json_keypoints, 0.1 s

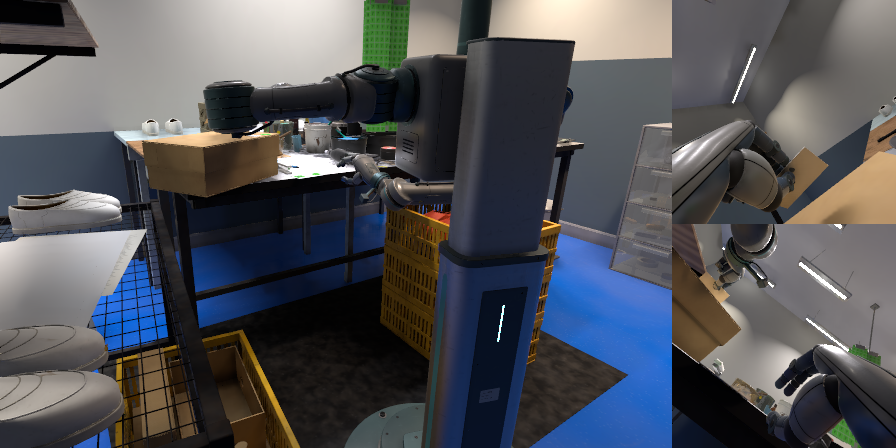R 452 163 819, 85 39 -35, 31 16 94, 28, tips 15 26 122, 24 69 123, 6 69 123, -9 31 79, -19 32 70. L 499 514 1005, 53 61 -60, -40 -44 -80, 0, tips 16 -45 119, 23 -57 122, 7 -55 122, -8 -29 64, -17 -31 56. Camera -800 504 1083, 92 -23 -32, -24 -97 1
{"right": {"points": [349.7, 116.0, 861.1, 444.2, 159.4, 796.5, 459.2, 167.1, 841.6], "thumb": [14.5, 26.2, 121.9], "index": [23.7, 69.3, 122.6], "middle": [6.4, 69.2, 123.0], "ring": [-9.1, 31.2, 78.5], "little": [-18.5, 32.1, 70.2]}, "left": {"points": [435.2, 441.7, 1076.6, 494.5, 509.9, 997.0, 502.5, 518.7, 1013.1], "thumb": [15.9, -44.9, 119.5], "index": [23.4, -56.9, 121.5], "middle": [7.2, -54.9, 121.8], "ring": [-8.0, -28.8, 64.3], "little": [-17.1, -31.1, 56.3]}}

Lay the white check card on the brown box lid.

{"right": {"points": [342.5, 158.8, 852.4, 435.3, 206.9, 788.6, 449.6, 215.1, 833.9], "thumb": [14.6, 25.9, 121.9], "index": [23.7, 69.4, 122.6], "middle": [6.4, 68.8, 123.0], "ring": [-9.1, 31.1, 78.1], "little": [-17.8, 32.6, 70.3]}, "left": {"points": [426.0, 459.6, 1058.7, 484.2, 527.9, 978.4, 492.2, 536.9, 994.4], "thumb": [16.9, -54.1, 115.1], "index": [22.4, -51.2, 119.7], "middle": [5.2, -45.9, 116.8], "ring": [-8.2, -28.2, 63.6], "little": [-16.7, -30.4, 57.7]}}
